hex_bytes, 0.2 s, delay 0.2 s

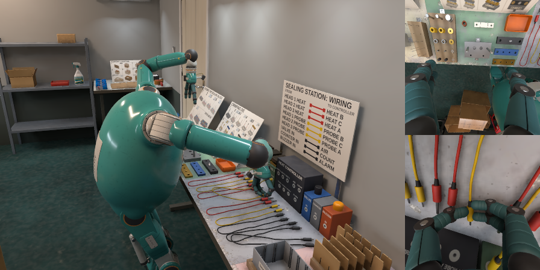R 286 732 1215, 10 98 -17, -54 20 82, 4, tips 0 -15 129, 12 6 130, -12 7 131. L -59 397 1692, 0 100 0, 31 0 -95, 126, tips 0 75 145, 12 -74 147, -12 -74 147. Base. Camera 733, 0 34 94, 100 -1 0

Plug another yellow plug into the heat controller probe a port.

8007DA72B7D67F8838FFF800800800800800800800800800800800800800800800000800800800800800800800800800800800800
